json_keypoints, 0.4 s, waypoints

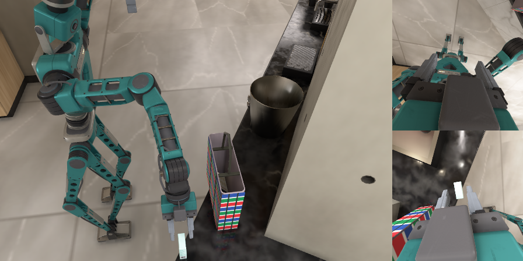R 416 -652 997, 0 -43 -91, -100 0 0, 43. L 325 -18 1404, 0 0 -100, 0 -100 0, 94. Camera 408 -1029 1830, 9 68 -73, 99 -13 0
{"right": {"points": [415.4, -600.9, 1105.6, 447.1, -651.9, 997.0, 384.2, -651.9, 996.9]}, "left": {"points": [324.7, -17.8, 1523.7, 324.8, -75.1, 1403.8, 324.8, 38.9, 1403.6]}}

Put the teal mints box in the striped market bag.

{"right": {"points": [415.1, -601.1, 1102.4, 447.0, -652.1, 993.9, 384.2, -652.2, 993.6]}, "left": {"points": [324.6, -17.5, 1523.8, 324.8, -74.7, 1403.9, 324.7, 39.3, 1403.7]}}
